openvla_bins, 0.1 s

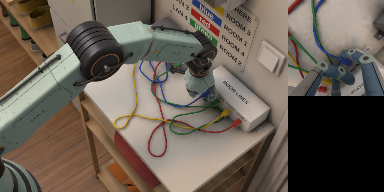R 177 0 1357, 10 51 86, 79 -57 24, 33, tips 0 28 103, 19 11 147, -20 11 147. Base. Camera 1149, 0 -58 -82

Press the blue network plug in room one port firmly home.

128 128 129 128 128 128 59 128 128 128 128 128 128 128 128 128 128 128 128
